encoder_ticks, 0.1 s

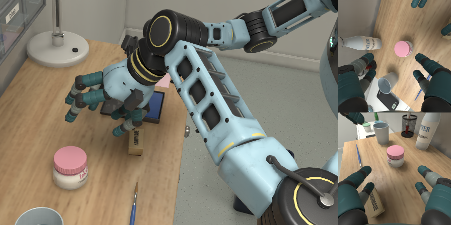R joints 32 18 -40 91 -113 51 -126, 547 60 92, 33 82 -47, 93 -38 0, 84, tips 19 -50 131, 19 50 131, -19 50 131, -19 -50 131. L joints 74 53 -67 115 -121 82 -103, 550 190 188, 54 -5 -84, -80 -35 -49, 75, tips 18 46 131, 19 -46 131, -19 -46 131, -19 46 131. Torso joints 815. Camera 422 755 691, 0 -77 -64, -99 -11 13
2417,2251,1589,3086,757,2624,620,84,19,-50,131,19,50,131,-19,50,131,-19,-50,131,2884,2654,1285,3352,671,2986,877,75,18,46,131,19,-46,131,-19,-46,131,-19,46,131,815

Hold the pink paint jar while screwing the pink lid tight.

2417,2251,1589,3086,757,2623,620,84,19,-51,131,19,51,131,-19,51,131,-19,-50,131,2879,2671,1288,3379,653,2974,892,75,18,46,131,19,-46,131,-19,-46,131,-19,46,131,815
